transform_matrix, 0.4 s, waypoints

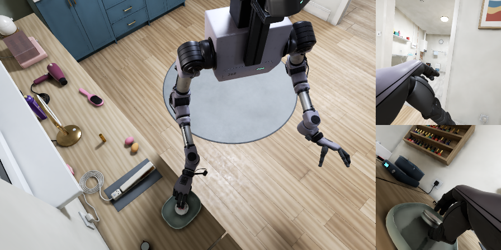R 418 -375 38, 53 -32 -79, 67 -41 62, 38, tips 15 19 124, 23 72 125, 5 72 125, -11 40 66, -27 38 59. L 420 387 128, 82 -7 -57, -37 -82 -43, 96, tips 15 12 123, 26 -105 124, 5 -106 125, -16 -106 122, -40 -102 103. Base. Camera 788 -352 1335, -53 6 -84, 20 98 -6
right matrix: 0.525 0.668 0.528 0.418 0.851 -0.415 -0.321 -0.375 0.004 0.618 -0.786 0.038; gripper: 0.038; thumb: 0.015 0.019 0.124; index: 0.023 0.072 0.125; middle: 0.005 0.072 0.125; ring: -0.011 0.040 0.066; little: -0.027 0.038 0.059
left matrix: 0.436 -0.367 0.821 0.420 -0.563 -0.824 -0.069 0.387 0.702 -0.432 -0.566 0.128; gripper: 0.096; thumb: 0.015 0.012 0.123; index: 0.026 -0.105 0.124; middle: 0.005 -0.106 0.125; ring: -0.016 -0.106 0.122; little: -0.040 -0.102 0.103
base: 0.000 0.000 0.000

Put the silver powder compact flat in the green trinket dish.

right matrix: 0.525 0.668 0.527 0.404 0.851 -0.414 -0.322 -0.367 0.003 0.618 -0.786 0.043; gripper: 0.037; thumb: 0.015 0.021 0.124; index: 0.023 0.073 0.125
left matrix: 0.436 -0.367 0.822 0.420 -0.563 -0.824 -0.069 0.387 0.702 -0.432 -0.566 0.128
